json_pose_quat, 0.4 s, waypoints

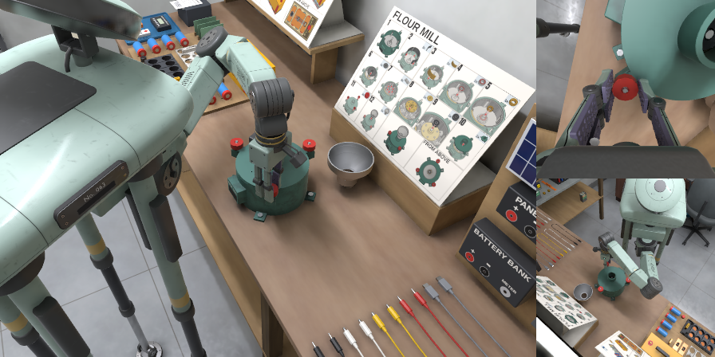R 360 -234 921, 0 0 -100, 99 -10 0, 32. Base. Camera -224 -598 1651, 59 38 -71, 53 -85 0
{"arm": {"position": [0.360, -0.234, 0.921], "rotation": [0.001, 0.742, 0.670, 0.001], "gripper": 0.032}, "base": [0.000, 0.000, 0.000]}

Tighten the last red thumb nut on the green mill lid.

{"arm": {"position": [0.358, -0.235, 0.921], "rotation": [0.001, 0.972, 0.234, 0.002], "gripper": 0.000}}
